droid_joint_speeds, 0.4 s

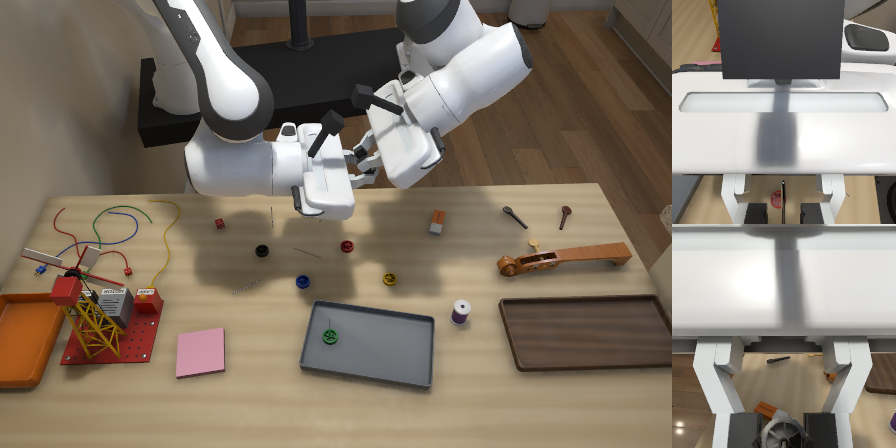R joints -6 38 23 100 88 62 44, 700 -38 194, 9 99 -14, 100 -9 0, 25. L joints -14 46 50 90 24 41 -91, 699 -41 222, -7 -78 -62, -100 9 0, 18. Camera 1274 -221 738, -64 15 -75, 23 97 -1

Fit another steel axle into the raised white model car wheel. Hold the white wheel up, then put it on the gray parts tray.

[0.00, 0.00, 0.00, 0.00, 0.00, 0.00, 0.00, 1.00, -0.05, -0.04, 0.02, 0.02, 0.01, 0.03, -0.01, 0.78]
